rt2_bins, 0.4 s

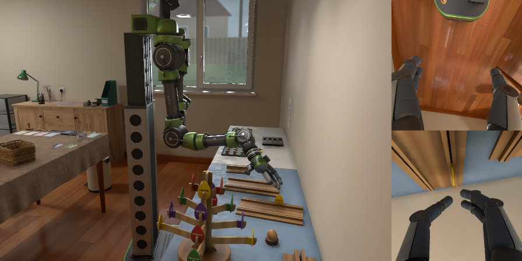R 558 -449 884, 65 -14 -74, 26 97 4, 14, tips 0 -16 145, 12 15 147, -12 15 146. L 17 422 887, 0 0 -100, -100 0 0, 126, tips 0 75 145, 12 -74 147, -12 -74 147. Base. Camera 273 -1616 1404, -5 97 -24, 100 5 0

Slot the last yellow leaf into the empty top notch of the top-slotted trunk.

0 128 128 126 128 128 128 227 128 128 128 128 128 128 128 128 128 128 128 128 128 128 128 0 128 128 128 128 128 128 128 128 128 128 128 128
